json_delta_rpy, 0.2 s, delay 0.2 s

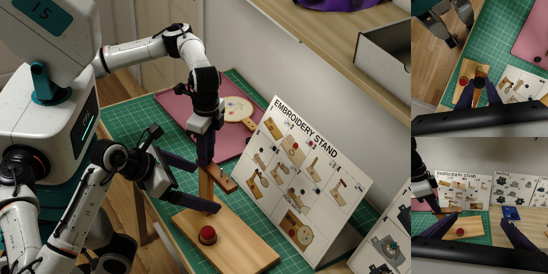R 482 -196 345, 66 38 -64, 50 -86 0, 128. L 458 34 222, 0 0 -100, 33 94 0, 31. Base. Camera 621 -1086 1275, -11 75 -65, 99 14 0

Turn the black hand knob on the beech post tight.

{"left": {"rotation": {"roll": 0.0, "pitch": -0.2, "yaw": -5.1}, "grip": 0.00}}
